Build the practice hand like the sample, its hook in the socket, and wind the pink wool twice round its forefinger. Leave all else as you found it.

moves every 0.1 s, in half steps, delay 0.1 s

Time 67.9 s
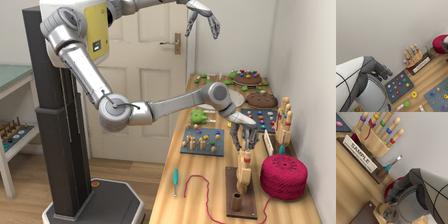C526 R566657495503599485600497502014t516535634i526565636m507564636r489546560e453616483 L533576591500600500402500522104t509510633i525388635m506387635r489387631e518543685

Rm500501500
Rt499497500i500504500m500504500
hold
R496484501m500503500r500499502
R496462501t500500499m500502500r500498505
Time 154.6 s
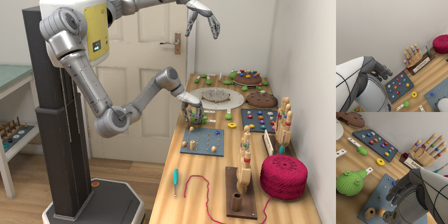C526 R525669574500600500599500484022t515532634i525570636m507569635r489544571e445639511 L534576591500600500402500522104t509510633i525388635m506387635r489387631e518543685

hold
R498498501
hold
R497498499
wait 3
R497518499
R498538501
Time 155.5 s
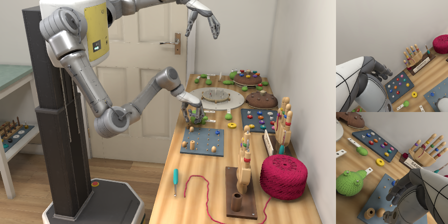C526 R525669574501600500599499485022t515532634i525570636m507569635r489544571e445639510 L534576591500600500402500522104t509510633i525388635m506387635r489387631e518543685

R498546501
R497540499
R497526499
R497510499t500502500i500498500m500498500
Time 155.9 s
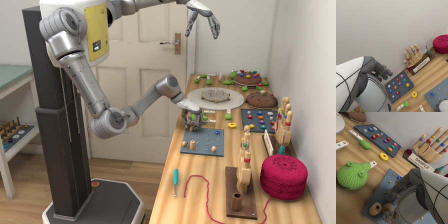C526 R525678574500600500599500484022t515532634i525570636m507569635r489544571e443641511 L534576591500600500402500522104t509510633i525388635m506387635r489387631e518543685

R497504499t501506500i500495500m500495500
R499502498i500495500m500495500
Rt501505500i500494500m500494500
R498500501t500502499i500499499m500499499
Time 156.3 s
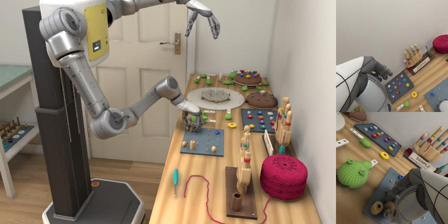C526 R526679573501600500599499485014t516535635i525566636m507565636r489544571e442641511 L534576591500600500402500522104t509510633i525388635m506387635r489387631e518543685

Rt501508497i500497498m499497498r500500499e507496497
Rt502515495i499494498m499494497r500500497
Rt502518494i499492498m499492497
Rt501516495r500500497
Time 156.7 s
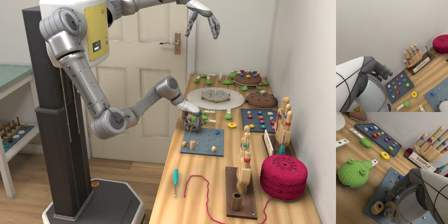C526 R525680574500600500599500485011t516537634i526565635m506564635r489544569e442641511 L534577591500600500402500522104t509510633i525388635m506387635r489387631e518543685

Rt501516495i498491497r500500497
R499498498t501516495r500500497
R499498496t501516495r500500497
Rt501516495r500501497
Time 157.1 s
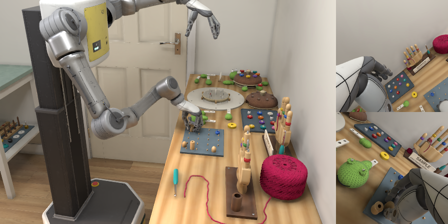C526 R525679574501600500599500485011t516538634i526565635m506564635r489544565e442641511 L534576591500600500402500522104t509510633i525388635m506387635r489387631e518543685

Rt501516495r500501497
Rt501516495r500501497
Rt501516495
R498492501t501516495r500501498
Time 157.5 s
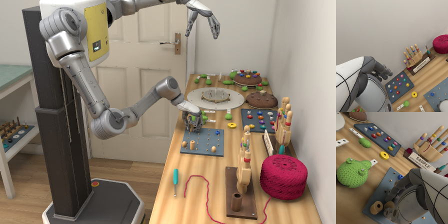C526 R525679573501600500599499485011t516538634i526565635m506564635r489545562e442641510 L534576591500600500402500522104t509510633i525388635m506387635r489387631e518543685

R498480501t501516495r500502499
R497458499t501516494
R499432496t500516494
R502412488t500516494e530478490
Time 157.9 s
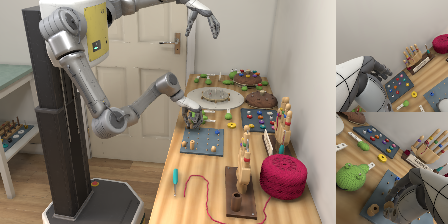C526 R525673573501600500599499484010t516538634i526565635m506564635r489547560e443640510 L534576591500600500402500522104t509510633i525388635m506387635r489387631e518543685

R506400478t500516495e538470483
R513404458500498500500t500516495
R520414438500496500500t500516495
R526430421500496500500t500516495
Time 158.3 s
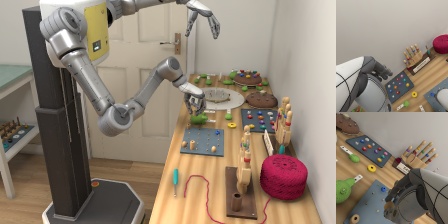C526 R528654567501600500599499485011t516538634i526565635m506564635r489547560e449635507 L534576591500600500402500522104t509510633i525388635m506387635r489387631e518543685

R531446410500494500500t500516495
R534458402t500516495
R535464400497496499500t500516494e499458434
R536464402499496498500t500516494e497456434
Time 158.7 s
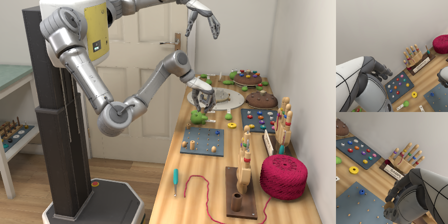C526 R535643548501600501599499489011t516538634i526565635m506564635r489547560e451628495 L534576591500600500402500522104t509510633i525388635m506387635r489387631e518543685

R536464402499494498500t500516495
R534466402t499516495
R533466400499496498500t499516495
R534464402499494498500t499516495
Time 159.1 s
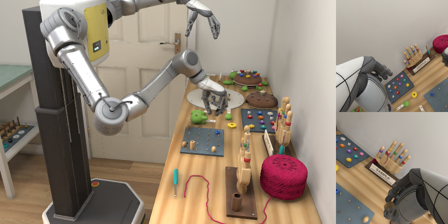C526 R543637527501600500600499492011t516538634i526565635m506564635r489547560e450619482 L534576591500600500402500522104t509510633i525388635m506387635r489387631e518543685

R534464402499494498500t499516495
R534466402499496498500t499516494
R534466402499496498500t499516494
R534464402499496498500t499516494
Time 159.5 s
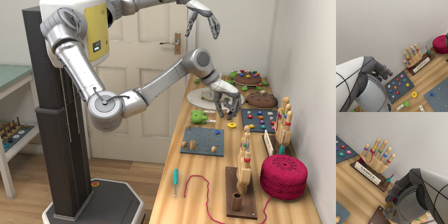C526 R551630506502600500600498497010t516538634i526565635m506564635r489547560e449610473 L534576591500600500402500522104t509510633i525388635m506387635r489387631e518543685

R534464402499496498500t499515495
R535466404499496498500t499515495
R533468409499496498500t499515495
R525482428499496498500t499516495
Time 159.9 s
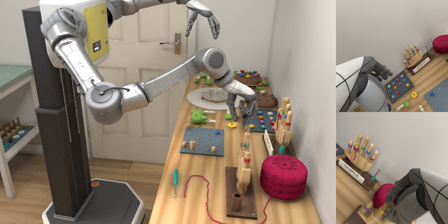C526 R559623485502600500600498500011t516538634i526565635m506564635r489547560e450601467 L534576591500600500402500522104t509510633i525388635m506387635r489387631e518543685

R516502455t498515495
R507514480t498516495
R500508496t498516495
Rt498516495
